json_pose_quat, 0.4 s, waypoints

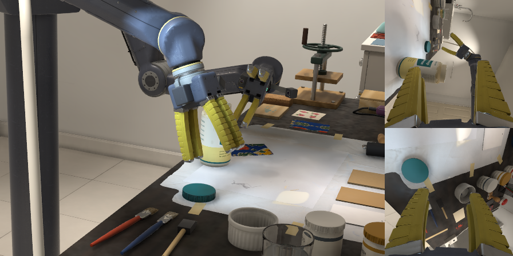R 838 -57 121, 42 7 -90, 89 14 43, 84. L 657 226 157, 51 -86 -6, 24 7 97, 109. Camera 1652 -874 515, -70 65 -29, 67 74 5
{"right": {"position": [0.838, -0.057, 0.121], "rotation": [0.140, 0.632, 0.743, 0.169], "gripper": 0.084}, "left": {"position": [0.657, 0.226, 0.157], "rotation": [0.678, 0.674, 0.277, 0.098], "gripper": 0.109}}

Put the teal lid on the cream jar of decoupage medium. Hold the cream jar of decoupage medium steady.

{"right": {"position": [0.821, -0.050, 0.104], "rotation": [0.138, 0.447, 0.877, 0.105]}, "left": {"position": [0.638, 0.240, 0.139], "rotation": [0.666, 0.594, 0.447, -0.065]}}
